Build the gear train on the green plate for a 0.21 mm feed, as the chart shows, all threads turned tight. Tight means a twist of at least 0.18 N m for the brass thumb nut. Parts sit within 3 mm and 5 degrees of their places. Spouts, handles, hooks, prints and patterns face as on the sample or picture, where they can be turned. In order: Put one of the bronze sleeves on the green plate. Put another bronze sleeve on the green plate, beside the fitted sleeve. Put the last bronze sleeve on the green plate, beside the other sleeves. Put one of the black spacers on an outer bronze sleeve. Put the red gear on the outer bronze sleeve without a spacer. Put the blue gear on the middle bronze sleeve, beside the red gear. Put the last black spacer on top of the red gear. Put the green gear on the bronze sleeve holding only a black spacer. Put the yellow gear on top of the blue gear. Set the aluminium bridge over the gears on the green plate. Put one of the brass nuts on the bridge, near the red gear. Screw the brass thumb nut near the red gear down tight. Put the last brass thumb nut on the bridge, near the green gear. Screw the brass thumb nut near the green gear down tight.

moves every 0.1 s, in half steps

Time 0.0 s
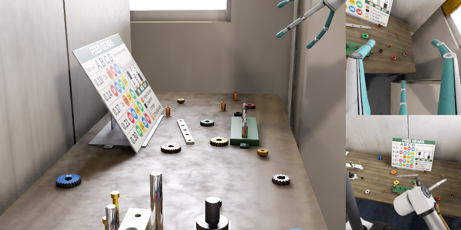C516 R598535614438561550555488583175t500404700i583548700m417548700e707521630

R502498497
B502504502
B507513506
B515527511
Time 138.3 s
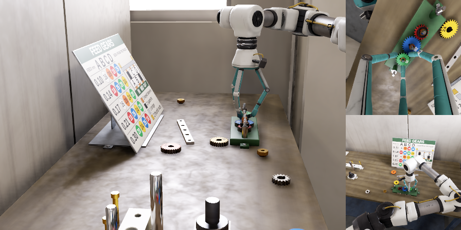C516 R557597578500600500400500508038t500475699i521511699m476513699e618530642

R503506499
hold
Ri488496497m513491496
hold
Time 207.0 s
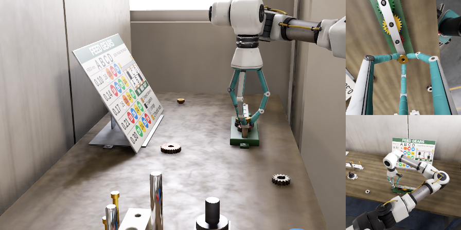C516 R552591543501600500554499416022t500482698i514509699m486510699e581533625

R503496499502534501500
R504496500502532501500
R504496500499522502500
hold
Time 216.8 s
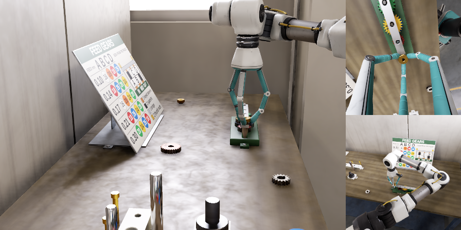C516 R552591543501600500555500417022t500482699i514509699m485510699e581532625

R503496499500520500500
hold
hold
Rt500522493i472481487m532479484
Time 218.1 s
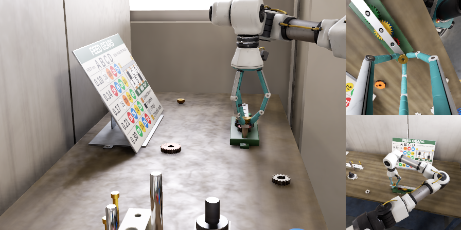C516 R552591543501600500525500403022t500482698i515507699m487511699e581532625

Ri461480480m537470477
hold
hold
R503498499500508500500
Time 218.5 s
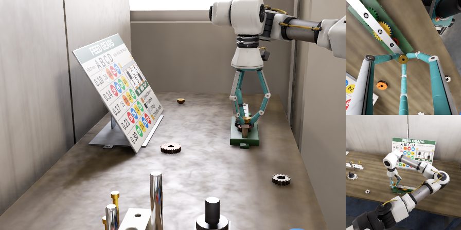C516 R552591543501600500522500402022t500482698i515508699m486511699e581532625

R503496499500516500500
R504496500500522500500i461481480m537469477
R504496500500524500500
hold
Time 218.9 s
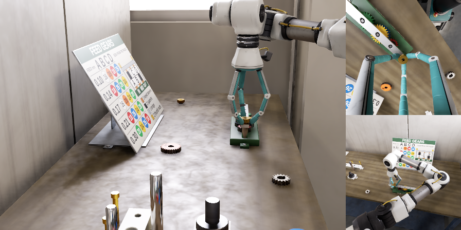C516 R552591543501600500510500400022t500482698i514508699m486510699e582532626

hold
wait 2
Rt500515495i480490492m520483491
R503496499502496501500t500501500i500500501m500500501
R503498499502486501500t500499500i501500500m499500500
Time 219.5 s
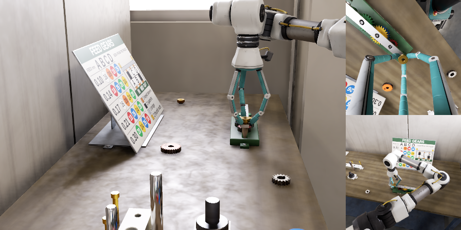C516 R552591543500600500509500400025t500481699i515509700m484511700e582532626

R503498499500470500500t500498500i501500500m499500500
R503498499500436500500t500498499i501500499m499500499
R503498499500406500500t500498500i502501500m499501500
R503498499500384500500t500497500i503501499m497502499
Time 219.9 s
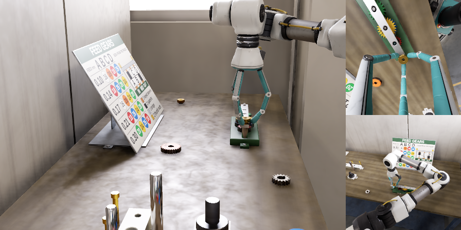C516 R552591543500600500547500412029t500478698i517510699m482512699e582532626

R503498499500376500500t500499500m498502499
R503496499500374500500t500499500i503502500m497501500e501504503
R504496498499372502500t500499501
R504496498499372502500t500498501i502501501
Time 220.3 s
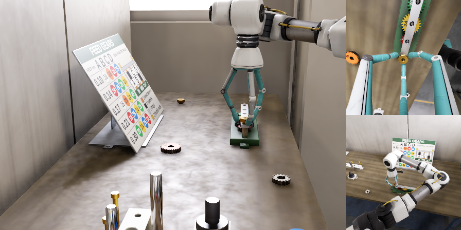C516 R552591543501600500594499467035t500476699i521512699m479513699e581533625

R503498499499380502500
R503498499502416501500
R503498499502456501500
Ri503495500
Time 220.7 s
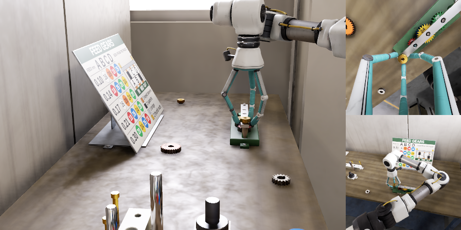C516 R552591543501600501599499513037t500475699i519517700m479513699e581533625

Ri504494500
Ri504493500
Rt500503500i501492500m502498500
Rt500505500i498492500m503497500
Rm504497500
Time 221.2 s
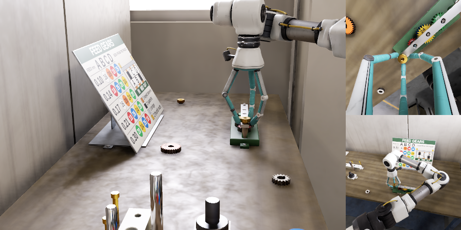C516 R552591543501600501599499514033t500478700i518517700m481511699e581533625

Rt500499500i497492500m504497500
Ri497492499m504498500
Rt500499500i496491499m504498500
Ri496491499m504498500
Rm499500500
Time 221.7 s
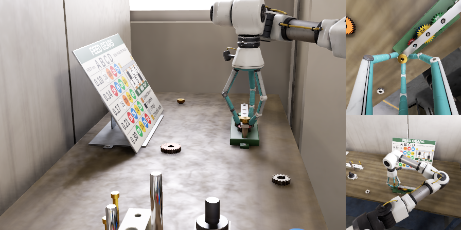C516 R552591543501600501599499514029t500476700i515516701m485509700e581533625

Ri496491499m499500500
Ri496491499
Ri496491499
Ri496490499
Ri496490499
Ri496490499
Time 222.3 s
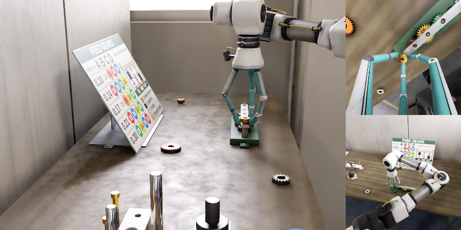C516 R552591543501600501599499514027t500476700i510514701m484509700e581533625

Ri496489499
Ri495489499
Rt500506498i493488495m508496497
Rt500519494i479479488m523487491
Rt500530488i465472478m535480482
R498496499t500532487i463469475m538477479
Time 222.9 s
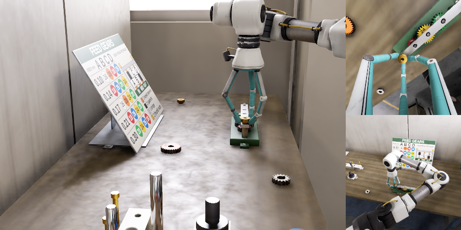C516 R552591543501600501599499514021t500480698i506514699m487508699e581533625

Ri464469477
R498496499499504502500i467468478
R498496499499508502500i468467478
R498494499499518502500
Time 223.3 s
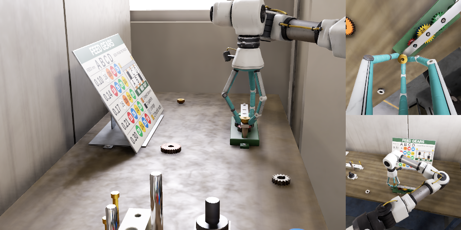C516 R552591543501600500599499512021t500480698i504514699m486508699e581533625

R498494499499530502500
R498496499500538500500
R498496499500540500500
R498496499500530500500t500530489i469466478m537476479
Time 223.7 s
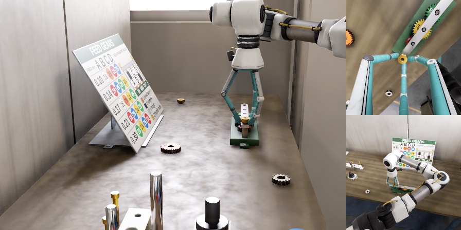C516 R552591543501600500600499493021t500480698i505514699m488510699e581533625

hold
R500494500501508503500m535474480
hold
hold
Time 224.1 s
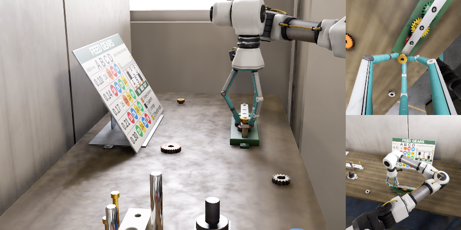C516 R552591543501600500599499488020t500479698i505513699m488510699e581533625

R497488501t500523492i476474485m527479486
R499480502t500508497i491491496m509493496
R499470502t500499500i501500500m499500500
R500464500498502503500i501500500m501502500
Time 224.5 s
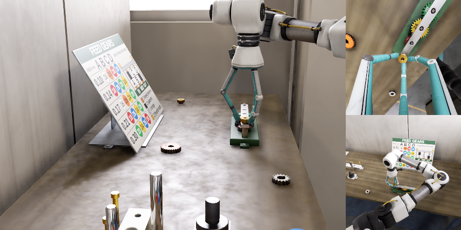C516 R552589543501600500599499488025t500479698i506516700m485511699e581533625

R500462500t500498500i502499499m500501499
R503470499t500497500i501499499m500501499
Rt500493501i510502500m493503500
R504488498i514502500m492503501
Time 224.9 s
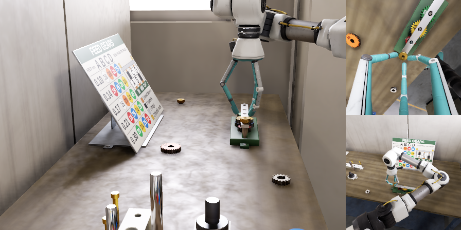C516 R552585543500600500599500488032t500473699i512515699m483513699e581532625

R503494499502502501500t500497501i513500500
Rt500501500i507498500m497500500
Rt500502500
R504498498
hold
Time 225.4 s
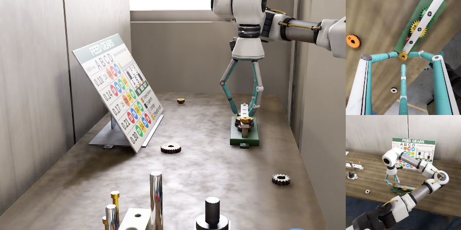C516 R552584544499600500599501487039t500473699i522514699m478513699e580533625

hold
hold
R503498499500488500500
R503500499500476500500
R503502499498460499500i501499500
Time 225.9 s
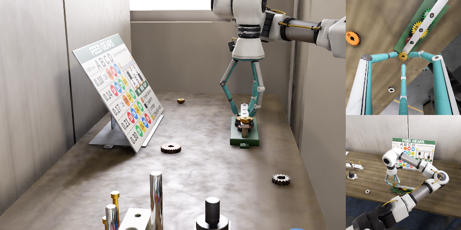C516 R552585543499600500600501495039t500474699i522514699m478513699e580533625

R503504499498454499500
R503510499500462500500
R503518499500478500500
R504526498
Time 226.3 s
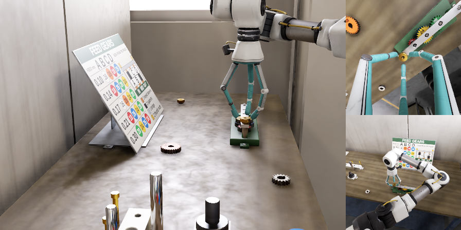C516 R552587543500600500599500516039t500474699i523513699m478513699e581532625

R504528498500498500500
R503520499
hold
R503500499
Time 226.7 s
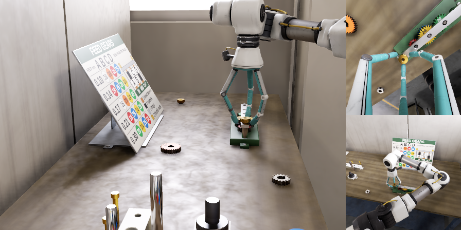C516 R552591543500600500599500516039t500474699i523513699m478513699e582532626

hold
Ri500501500
hold
hold
Rt500504500i496498500m503498500
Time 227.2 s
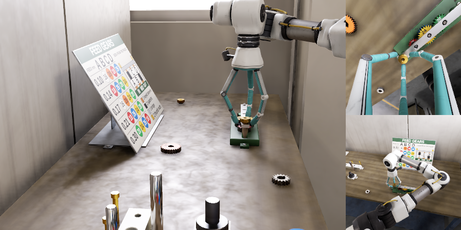C516 R552591543500600500599500516039t500474699i523513699m478513699e582532626

hold
Rt500504500
Rt500504500i496498500m503498500
Rt500504500i497498500
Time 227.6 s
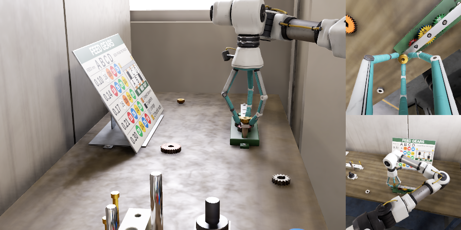C516 R552591543500600500599500516028t500479699i517510699m482511699e582532626

Rt500504500i497498500m503498500
Rt500499500i496498500m503498500
Ri501500500
Rt500512496i487492495m513493495
Rt500524492i473484488m527484488
Rt500528490i466481484m533481484
Rt500527490i467481484
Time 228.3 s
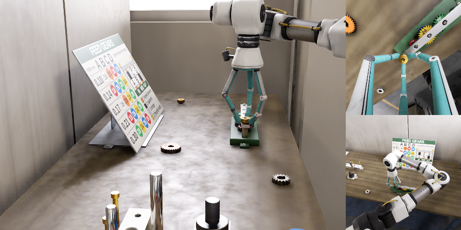C516 R552591543500600500599500516022t500482698i515509699m486509698e582532626

Ri467480484m532480484
R503496499500502500500t500527489i466480483m533479483
R503496499500512500500t500528489
R503496499500524500500i465479482m534478482
R503496499500534500500t500529489i464478481m535478482
